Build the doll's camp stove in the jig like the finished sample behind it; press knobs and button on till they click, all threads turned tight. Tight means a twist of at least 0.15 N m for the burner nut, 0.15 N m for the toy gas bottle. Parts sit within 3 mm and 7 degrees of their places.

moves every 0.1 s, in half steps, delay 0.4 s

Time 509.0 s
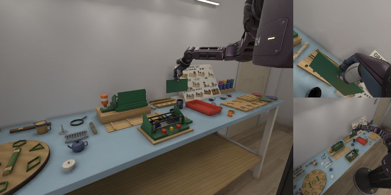C517 R559542484500600500465500594000t513535604i520545605m505544605r492535547l482535542e621496420

B499542450
B499529464
B499516480
hold
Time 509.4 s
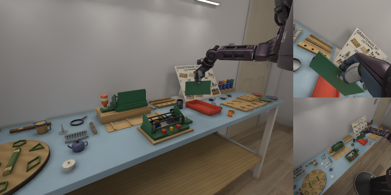C517 R583542466500600500483500598000t513535604i520545605m505544605r492535547l482535542e631496396

hold
hold
hold
hold
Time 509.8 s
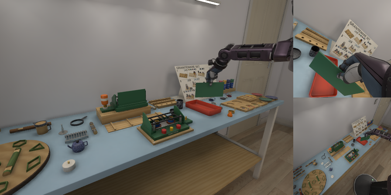C517 R594542456500600500492500600000t513535604i520545605m505544605r492535547l482535542e636496378

hold
hold
hold
hold
